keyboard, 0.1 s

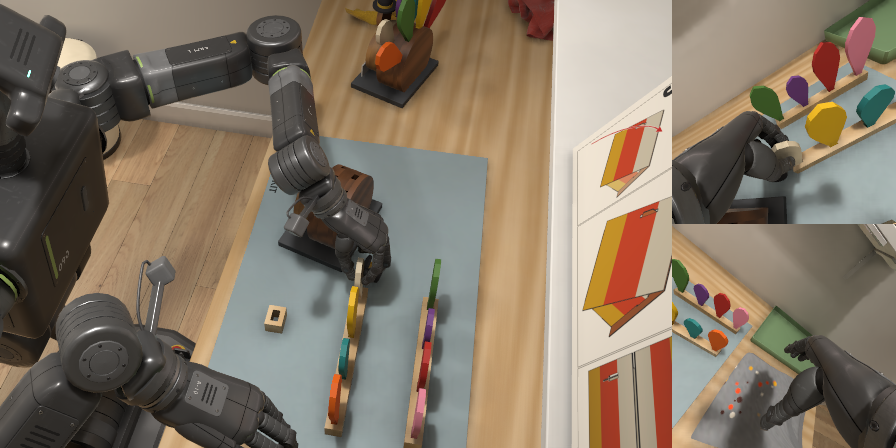R -110 781 325, 0 100 0, 98 0 -19, 96, tips 15 -12 123, 21 106 124, 4 106 125, -13 107 122, -28 104 102. L 40 983 676, -3 99 -15, -98 0 19, 7, tips 16 -36 125, 21 -58 126, 4 -58 126, -10 -40 66, -21 -39 59. Base. Camera 1073, 0 78 62, 100 0 0

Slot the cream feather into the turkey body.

L> x7 thumb 0 -2 0 index -1 1 0
